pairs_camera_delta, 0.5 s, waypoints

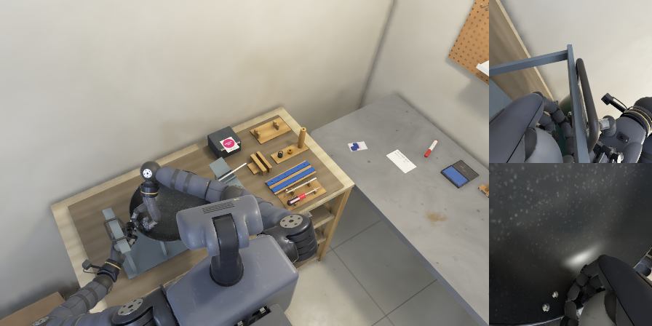R -387 236 1458, -67 74 2, 70 64 32, 0, tips 17 37 106, 19 54 108, 6 43 68, -10 41 60, -22 41 55. L -391 237 1465, 78 -62 2, 44 53 -73, 0, tips 18 -37 106, 19 -54 108, 7 -44 67, -10 -41 59, -21 -41 53. Base. Camera 1478, 2 -62 -78

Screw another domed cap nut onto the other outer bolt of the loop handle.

R: position x=+2 y=-1 z=+4 rotation rx=+32.6 ry=-33.4 rz=-0.3 grip=+4 thumb thumb_x=+0 thumb_y=-4 thumb_z=+0 index index_x=-1 index_y=+5 index_z=+0 middle middle_x=+0 middle_y=+0 middle_z=+0 ring ring_x=+0 ring_y=+0 ring_z=+0 little little_x=+1 little_y=-1 little_z=+1 | L: position x=+1 y=-1 z=+0 grip=+1 thumb thumb_x=+1 thumb_y=-4 thumb_z=-2 index index_x=+0 index_y=+2 index_z=-1 middle middle_x=+0 middle_y=+0 middle_z=+0 ring ring_x=+0 ring_y=-1 ring_z=+0 little little_x=+1 little_y=+0 little_z=+0
